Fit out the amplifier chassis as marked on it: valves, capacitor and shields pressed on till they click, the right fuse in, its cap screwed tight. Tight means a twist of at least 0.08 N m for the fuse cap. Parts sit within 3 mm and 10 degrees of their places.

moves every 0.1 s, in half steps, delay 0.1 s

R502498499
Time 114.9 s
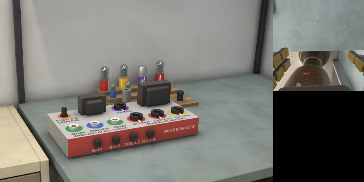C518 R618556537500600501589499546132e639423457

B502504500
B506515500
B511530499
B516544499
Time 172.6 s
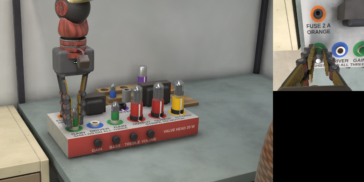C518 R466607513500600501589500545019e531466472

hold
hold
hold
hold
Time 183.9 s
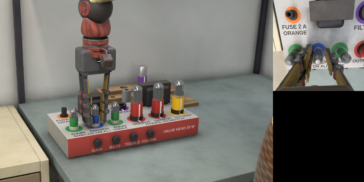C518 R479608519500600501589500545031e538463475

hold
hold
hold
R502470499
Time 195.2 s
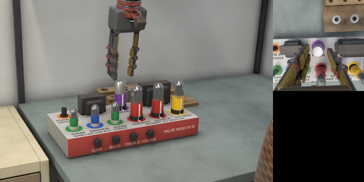C518 R495583552492599514589501545043e555451481

R542506577491500496500
R549542589489500493500
R548550591491500496500
R550548586493500496500
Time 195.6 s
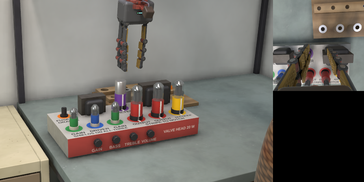C518 R502585567496600507589500545043e557455490

R549546581493500496500
R543548571493498494500
R534552559495498495500
R522548535497500497500
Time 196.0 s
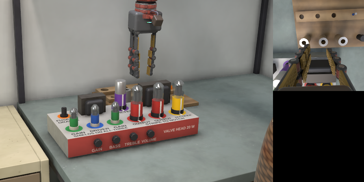C518 R511595583499600501589500546040e558468504

R512536516
R506518502
hold
hold
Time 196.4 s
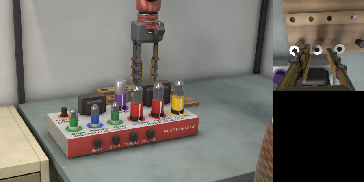C518 R513602587500600500589500546040e557476509

R498518499
R496540499
R497554497
R501546498500500500477
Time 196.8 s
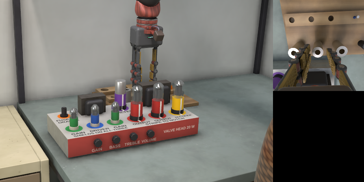C518 R512607587500600500589500546040e557478510

R502526499
R502510499
hold
Re491504510
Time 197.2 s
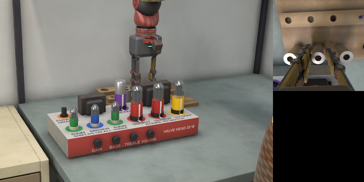C518 R512613587500600500589500546032e555483512

hold
hold
hold
hold
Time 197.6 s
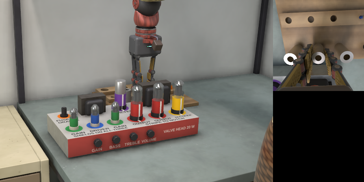C518 R512613587500600500589500546026e555482512

hold
R505492497
R504488499
R502480499
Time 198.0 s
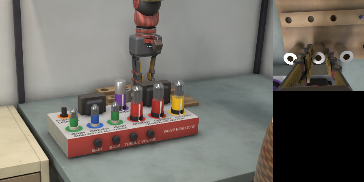C518 R512612587500600500589500546026e555482512

R502474499
R502454499
R502434499
R500406494
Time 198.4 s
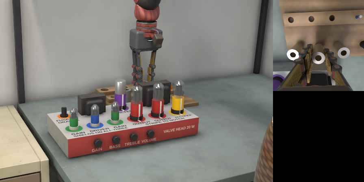C518 R512606587500600500589500546026e556479511

R497392481
R487390461
R482404437
R475430415
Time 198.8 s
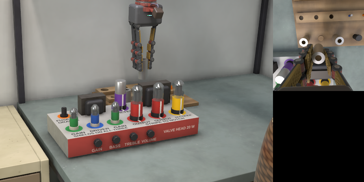C518 R510586581500600501589500546026e558466504

R470452401
R469474392
R468484388
R466492386
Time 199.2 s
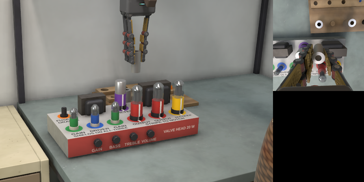C518 R504578562500600501589500546026e558454491

R466490387
R466492386
R467494390
R473512400
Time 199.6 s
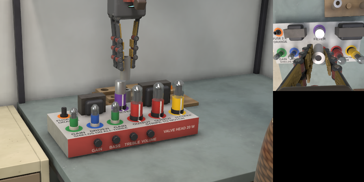C518 R496577539500600501589500546026e556447479

R478528420
R486540451498502501500
R495538480
R501522496
